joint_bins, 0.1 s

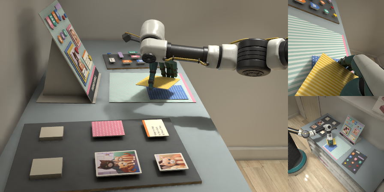R joints 29 64 52 20 -106 106, 251 -785 57, 0 0 -100, -82 -57 0, 96, tips 15 -18 120, 21 113 121, 5 111 124, -13 111 120, -28 102 104. Torso joints 273. Base. Camera 894 224 506, -46 -80 -39, -87 49 4

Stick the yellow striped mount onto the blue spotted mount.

128 128 128 128 128 128 255 128 128 128 128 128 128 128 128 128 128 128 128 128 128 128 128 140 134 116
